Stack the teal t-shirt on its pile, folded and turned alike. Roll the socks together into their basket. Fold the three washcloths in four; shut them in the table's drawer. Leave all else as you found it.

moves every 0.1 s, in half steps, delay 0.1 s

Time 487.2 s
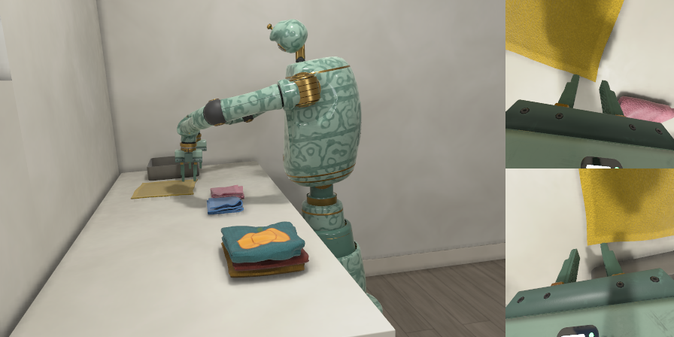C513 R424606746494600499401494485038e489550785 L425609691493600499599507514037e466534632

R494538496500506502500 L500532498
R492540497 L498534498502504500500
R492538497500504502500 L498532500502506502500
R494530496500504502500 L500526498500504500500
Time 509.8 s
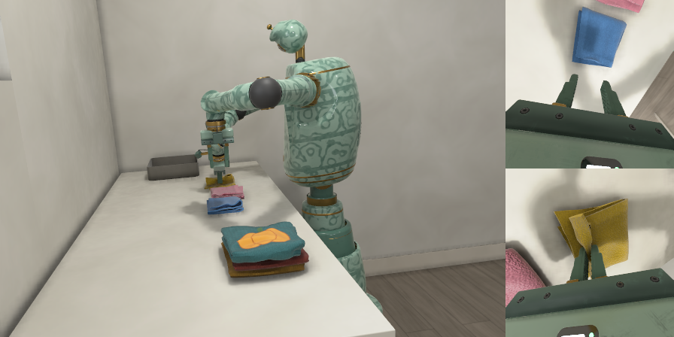C513 R456615709495590544490456589007e478543751 L465581619500600500599500515041e508517561

hold
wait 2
R500498498500500500510
R500498498500500500513
R502496494
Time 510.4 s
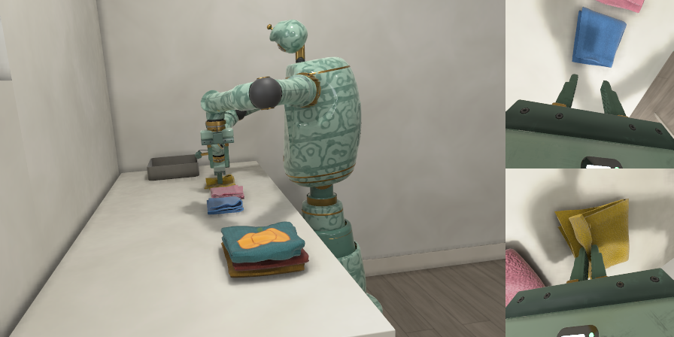C513 R456615709495590544490456589015e478543750 L465581619500600500599500515041e508517561

R503494490500500500512
R503492486
R505492482498500500500
R506490471494500498500e503504486
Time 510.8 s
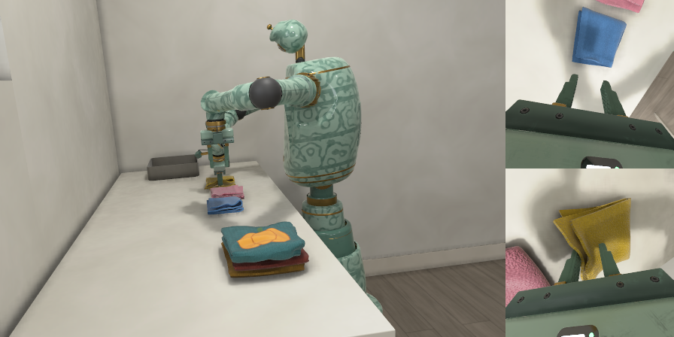C513 R456614707495590544490456589032e478542748 L465581619500600500599500515041e508517561

R505488463492500499500
R506486469488498499500
R505484482486498499503
R501478492486498497500
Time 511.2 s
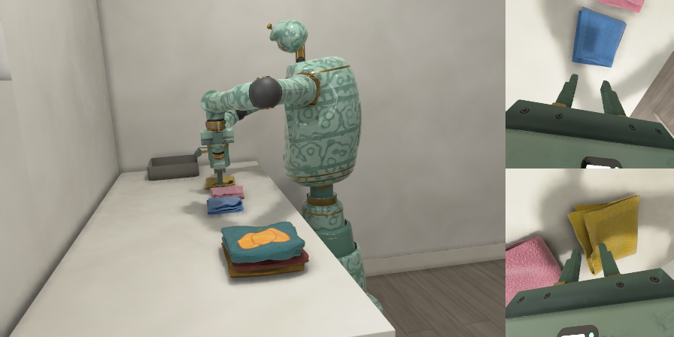C513 R457612700496592538489461592032e479542746 L465581619500600500599500515041e508517561

R502474496486496497500
R502472496484496497500
R502472496486498497500
R500474498486496497500
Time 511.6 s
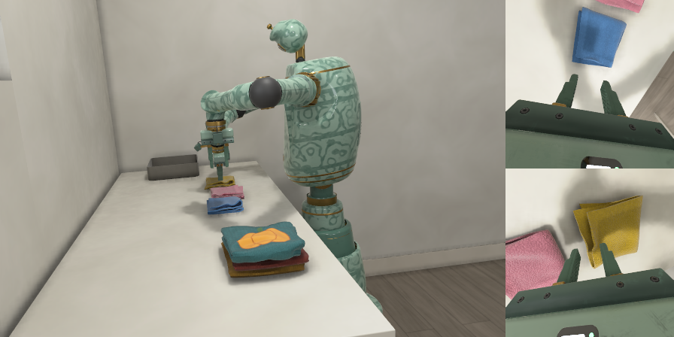C513 R457607699496596528486472595035e478540752 L465581619500600500599500515041e508517561

R500474500486494497503
R500474504488494497500
R500474506488494495500
R501474508488494495500
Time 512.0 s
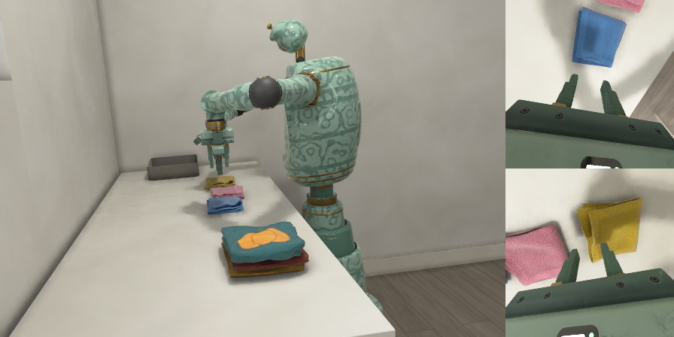C513 R457601699497598518482482597038e478539758 L465581619500600500599500515041e508517561

R499474510488494497500
R499478510490494499500
R501486508492496499500
R500492504
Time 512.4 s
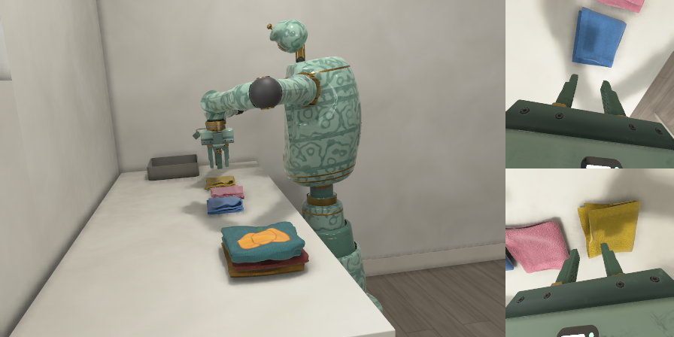C513 R457596701499600509477491597038e478537765 L465581619500600500599500515041e508517561

hold
hold
hold
B500501500
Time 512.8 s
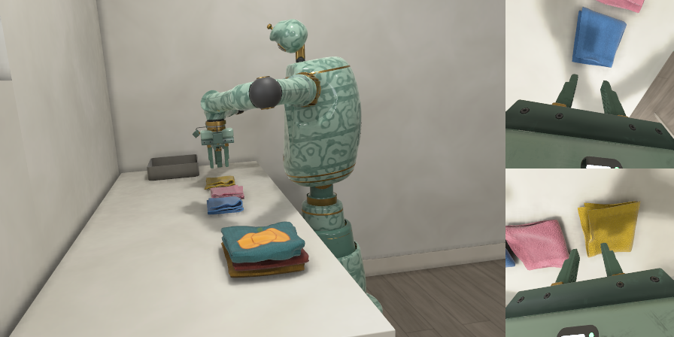C513 R457595701499600507477493597038e478537766 L465581619500600500599500515041e508517561

B498506498
B496513496
B494519494
B492525492
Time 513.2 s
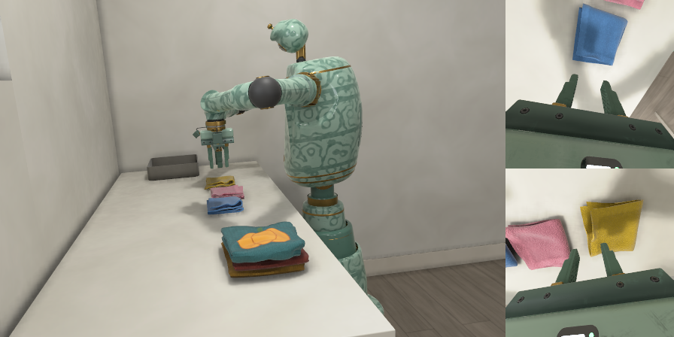C513 R458595699499600507477493597038e479537764 L465581617500600500599500514041e508517559

B491531490
B490536488
B488540487
B487543486
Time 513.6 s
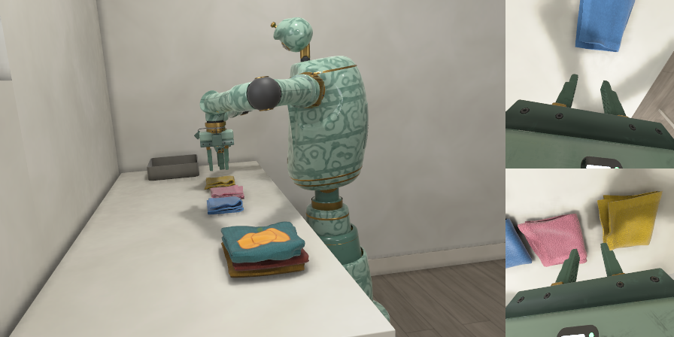C513 R461595688499600507480493598038e484537754 L466581606500600500599500511041e507517548

B487545485
B487546485
B486547485
B486546485
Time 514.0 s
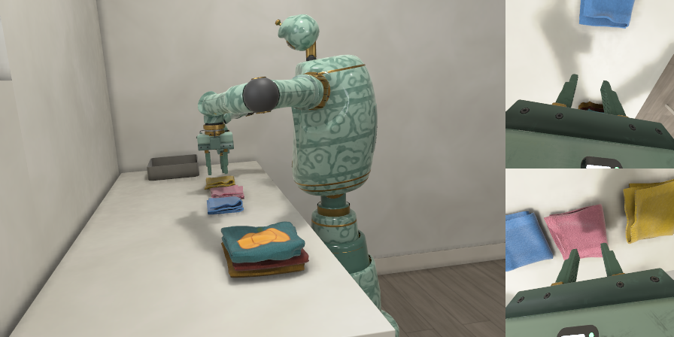C513 R464595673500600507485493599038e491537738 L466581590500600500600500506041e504517531

B487544486
B488541487
B489537488
B491532489
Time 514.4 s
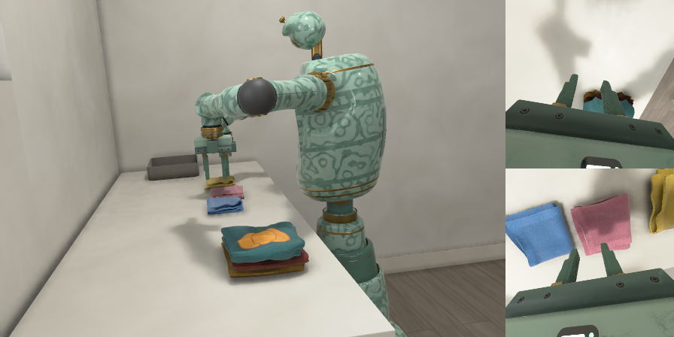C513 R468595658500600507489493599038e496537721 L466581575500600500600500502041e501517514

B492527491
R500500502 B493522493
B495515495
B498508497
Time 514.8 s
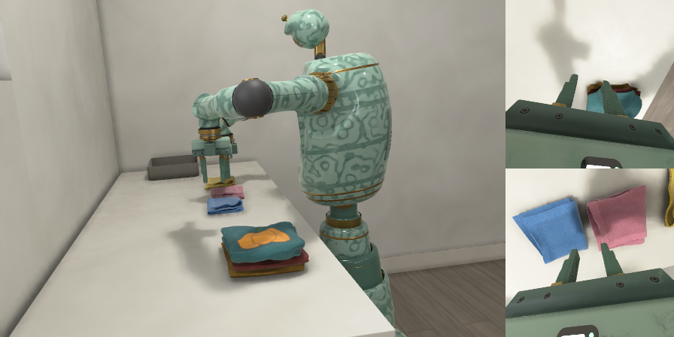C513 R469595649500600507491493599038e500537711 L465581567500600500600500500041e499517504

hold
hold
hold
hold
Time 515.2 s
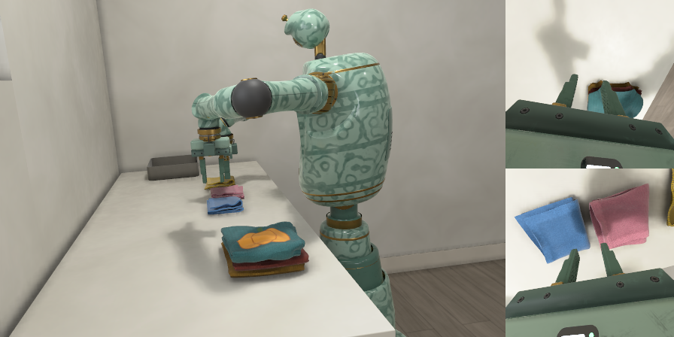C513 R469595648500600507492493599038e500537709 L465581566500600500600500499041e498517502

hold
hold
E499500
E485502
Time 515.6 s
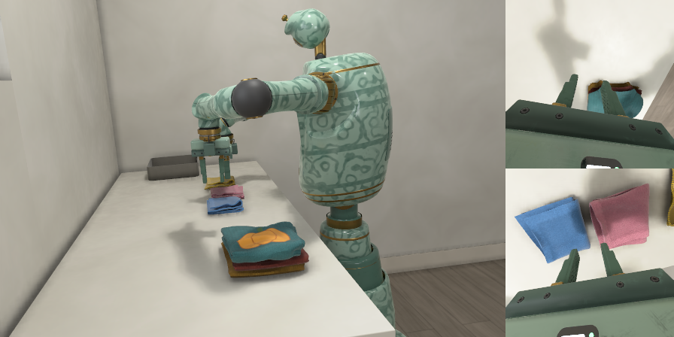C513 R469595648500600507492493599038e500537709 L465581566500600500600500499041e499517502

E457507
E422512
E391517
E372520
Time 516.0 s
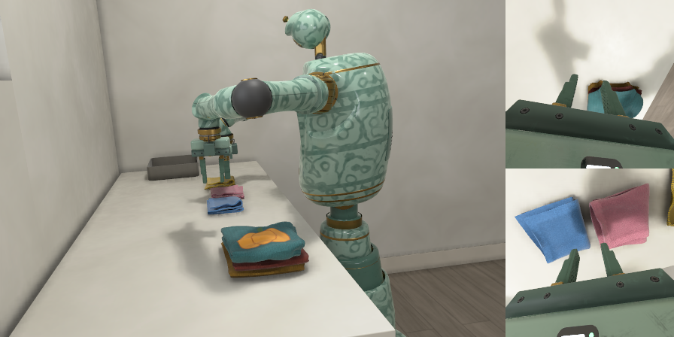C513 R469595648500600507492493599038e500537709 L465581566500600500600500499041e498517502

E368521
E380519
E408515
E445509
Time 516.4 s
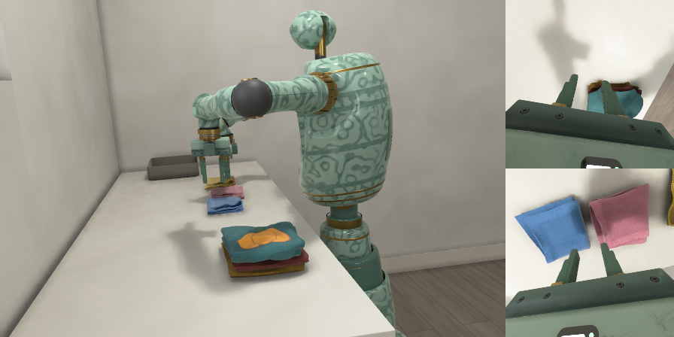C513 R469595648500600507492493599038e500537709 L465581566500600500600500499041e498517502

hold
hold
hold
hold
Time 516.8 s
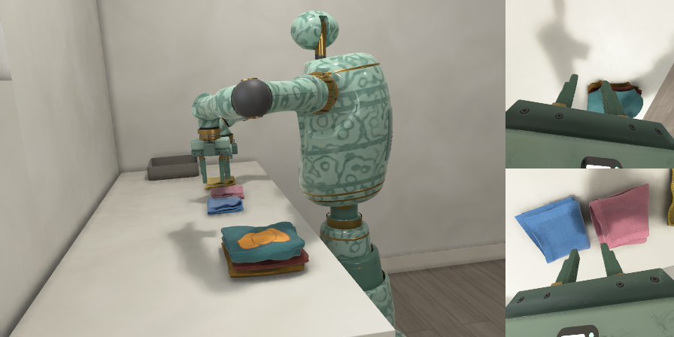C513 R469595648500600507492493599038e500537709 L465581566500600500600500499041e498517502

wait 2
R502498523500494500500
R503496548500488500500
R504496576497482501500
R506496590497478501500
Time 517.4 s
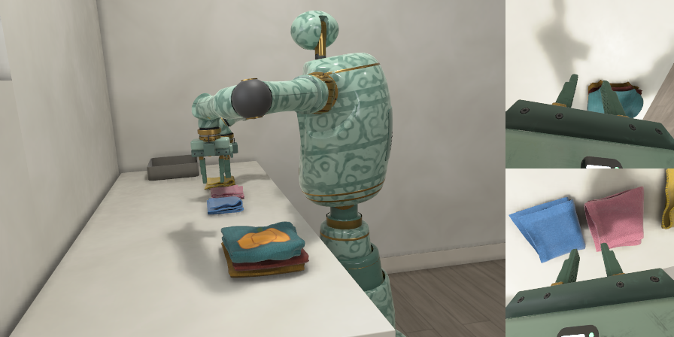C513 R469595653500600507487493599038e502537714 L465581566500600500600500499041e499517502

R510496597500476500500
R513498594500476500500e553510573
R516498593500476500500e559512570
R519498592500476500497
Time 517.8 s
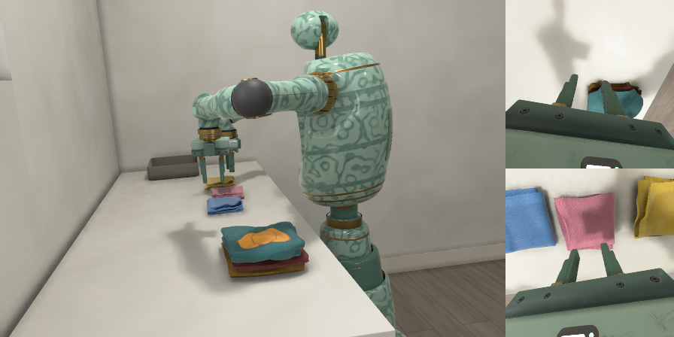C513 R471594673497600506471494595038e512539730 L465581566500600500600500499041e499517502

R520498589500476500500
R522500585498476499500
R523500583498476499500
R528500583500476500500
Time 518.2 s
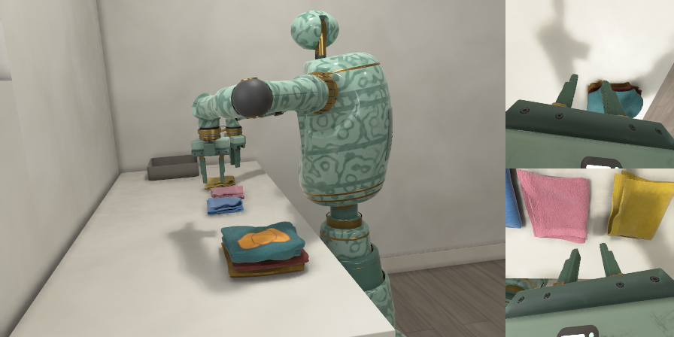C513 R475594692495600504454494589035e526540743 L465581566500600500600500499041e499516502

R529498580499476502500
R529500575499476502500
R533502577502474501500
R537504579504470502497
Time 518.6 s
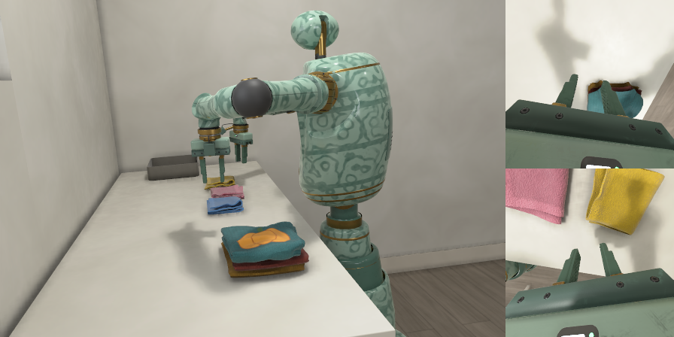C513 R481594709493600503439494579035e541539753 L465581566500600500600500499041e499516502

R544510582505468503500
R550514583505468503500
R554518583507468504500
R557522582507468504500
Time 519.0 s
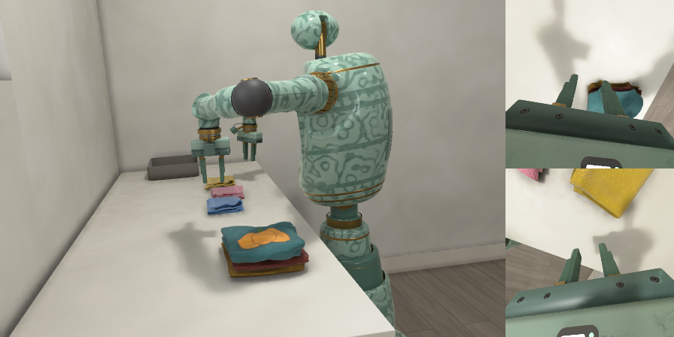C513 R490596726490599504423490563032e558536759 L465581566500600500600500499041e499516502

R558524576505468503500
R560528573505466503500
R558530563505466503500
R556530553505468503500
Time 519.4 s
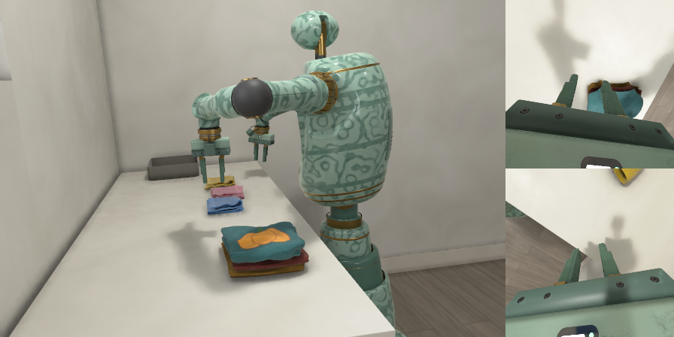C513 R502601743486599507411484542032e576529761 L465581566500600500600500499041e499516502

R553530538505468503500
R547532526506468505500
R541534516511476514500
R536536509513484522500
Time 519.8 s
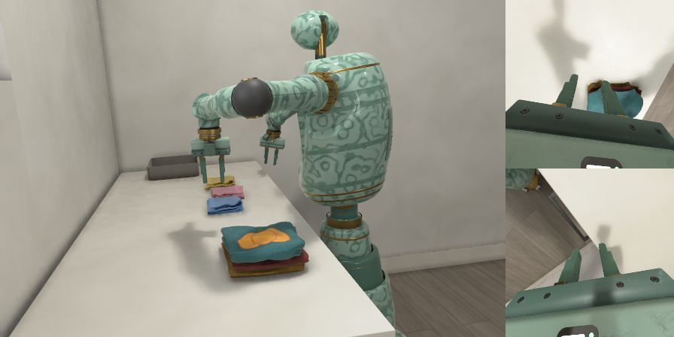C513 R513608752481598508404480519032e586522761 L465581566500600500600500499041e499516502

R533540501514486525500
R533542496513486527500
R530546493512486529500
R527548491514486530500
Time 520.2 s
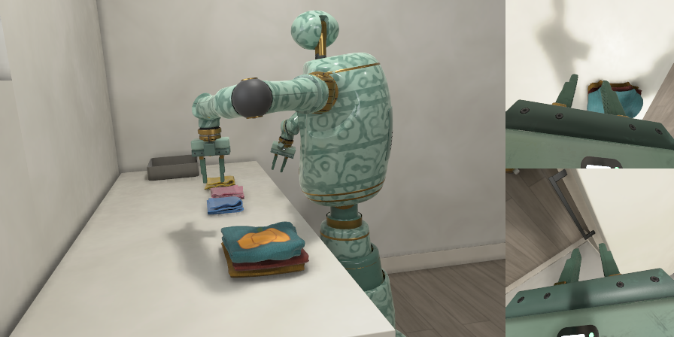C513 R520617753464592515407463506032e591518760 L465581566500600500600500499041e498516502

R521546486515484528500
R517544484513486527500
R513542479512492529500
R508538475509498531500
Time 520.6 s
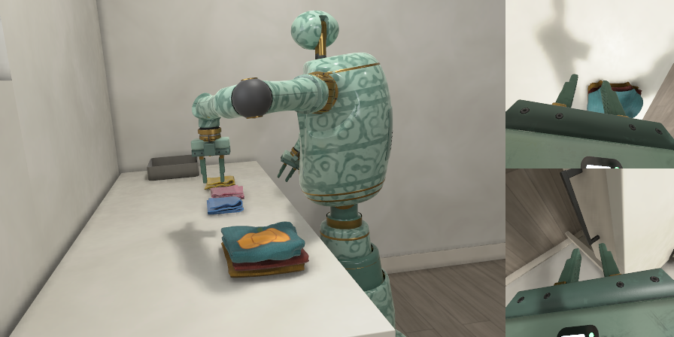C513 R525628751445582519416446492032e590523760 L465581566500600500600500499041e498516502

R505534469505504534500
R505532464504506533500
R503526468504506527500
R503516477503504517500
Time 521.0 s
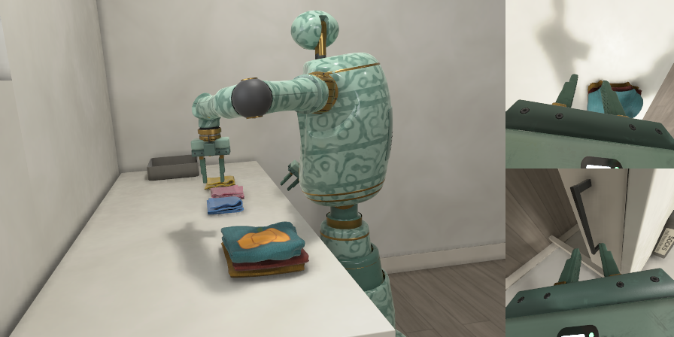C513 R527636745429566524431429490032e585536759 L465581566500600500600500499041e498516502

R502508487502504510500
R500502496501502503500
hold
hold
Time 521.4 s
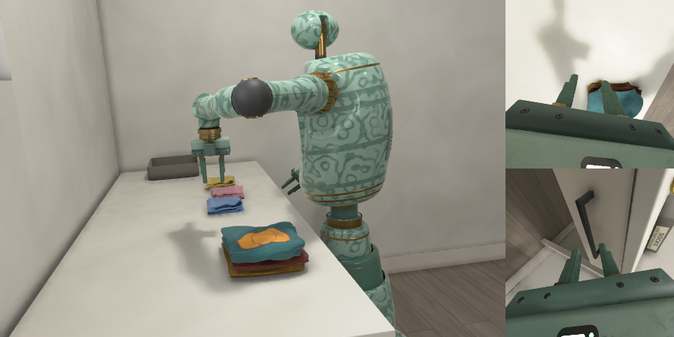C513 R527638741424559527437423491032e583542758 L465581566500600500600500499041e498516502

R495506502
R487510504500500500497
R481516506e481514497
R476520508500500500497
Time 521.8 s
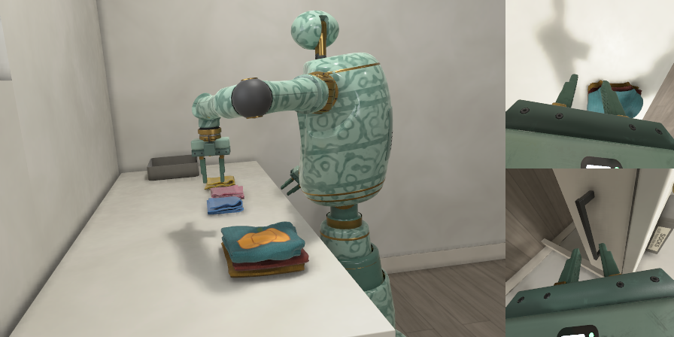C513 R526640742424560527436423491031e582543758 L465581566500600500600500499041e498516502

R474522507
R476522508
R481516506
R487510504
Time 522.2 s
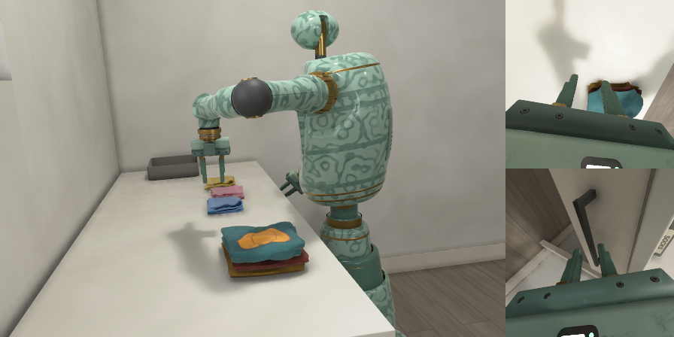C513 R520644743424560527437423491028e578547757 L465581566500600500600500499041e498516502

R493506501
hold
hold
hold
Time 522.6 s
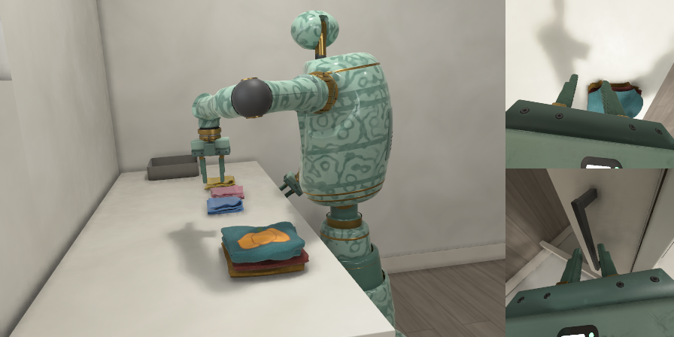C513 R518646744424560527436423491028e577548756 L465581566500600500600500499041e498516502

R499500502
R495504502
R492506503
R492506503
R492506503
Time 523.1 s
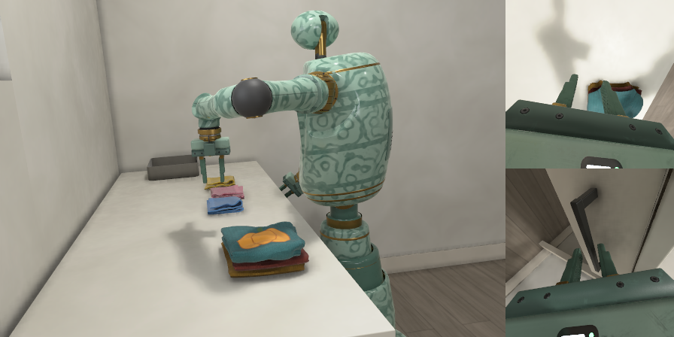C513 R517647745424560527436423491028e576549756 L465581566500600500600500499041e498516502

R492506503
R492506503
R493504501
R497502501
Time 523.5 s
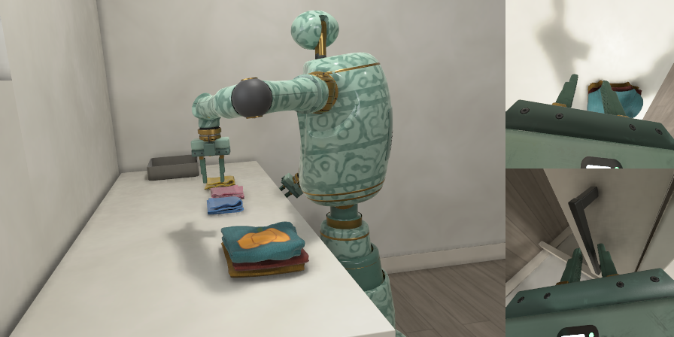C513 R515648745424560527436423491028e575550756 L465581566500600500600500499041e498516502

hold
hold
hold
R500500500500498500492
hold
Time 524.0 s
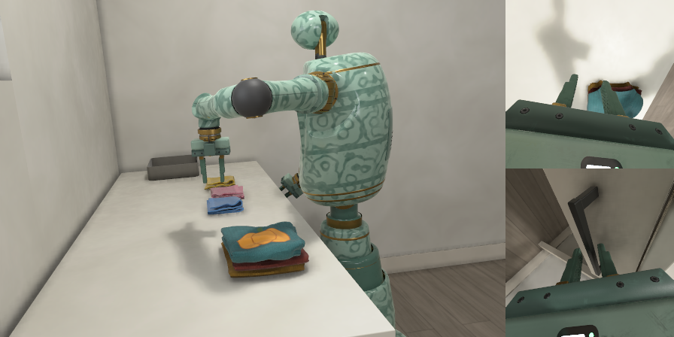C513 R515648745424560526436423491023e575550756 L465581566500600500600500499041e498516502

hold
hold
R500498500500500500488
hold
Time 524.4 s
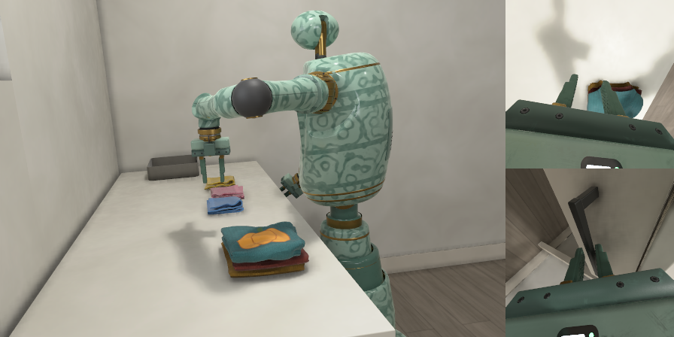C513 R515648745424559526437423490014e575550756 L465581566500600500600500499041e498516502

R504504500501500498493
R504504500503500499493
R504502500503500499493
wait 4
R508502502
R517502502
